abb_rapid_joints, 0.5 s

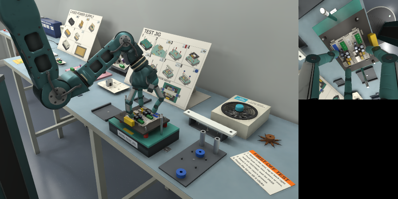R joints -39 3 117 -30 -92 -136, 374 174 103, -1 1 -100, -98 22 1, 75, tips 0 -36 152, 51 30 153, -36 21 152. Torso joints 743. Base. Camera 427 -644 567, -4 88 -46, 100 4 -1
MoveAbsJ [-39.4,2.5,116.7,-29.8,-92.1,-136.4], vmax, fine, tool0;
g_MoveTo 75.0;
Set_thumb [0.0,-36.4,152.1];
Set_index [51.2,29.6,152.8];
Set_middle [-36.3,21.0,152.2];
Set_torso [742.8];
Set_base [0.0,0.0,0.0];

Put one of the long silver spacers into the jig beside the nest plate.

MoveAbsJ [-39.4,4.6,120.8,-30.1,-97.4,-139.6], vmax, fine, tool0;
g_MoveTo 77.0;
Set_thumb [0.0,-37.7,152.1];
Set_index [51.0,29.4,152.9];
Set_middle [-37.4,21.5,152.2];
